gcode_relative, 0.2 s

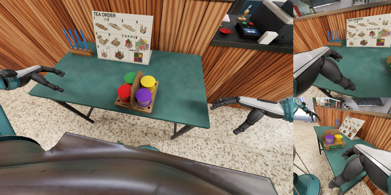R 323 -255 172, -34 41 -85, 77 64 0, 91, tips 15 -7 124, 21 100 125, 4 100 125. L 364 471 173, 29 -45 -85, -84 -54 0, 91, tips 15 6 125, 21 -100 125, 4 -100 125. Base. Camera 147 13 532, 50 10 -86, 20 -98 0

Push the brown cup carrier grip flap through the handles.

T1 G91 G1 X0.0 Y0.0 Z0.0 A0.0 B0.0 C0.0 S91.9
T2 G91 G1 X0.0 Y0.0 Z0.0 A0.0 B0.0 C0.0 S90.9
M100 (base) -7.1 57.2 0.0
